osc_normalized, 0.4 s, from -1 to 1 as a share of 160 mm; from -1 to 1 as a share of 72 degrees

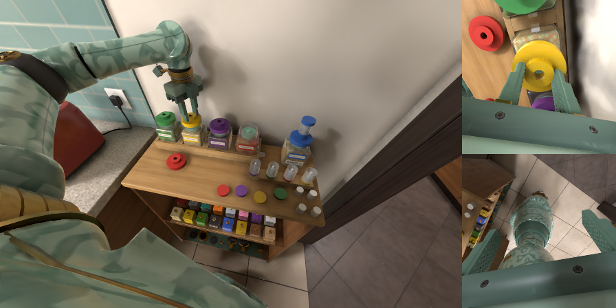R 299 -340 323, 0 -1 -100, -49 -87 1, 110. L 497 378 151, -1 -1 -100, 99 -15 -1, 36. Base. Head 27 48. Camera 147 36 463, 59 31 -74, 46 -89 0

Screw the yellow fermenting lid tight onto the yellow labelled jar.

[0.000, 0.000, 0.000, 0.000, 0.000, 0.000, -1.00, 0.002, -0.003, -0.027, 0.001, -0.001, -0.304, 0.44, 0.000, 0.000, 0.000, 0.000, 0.000]
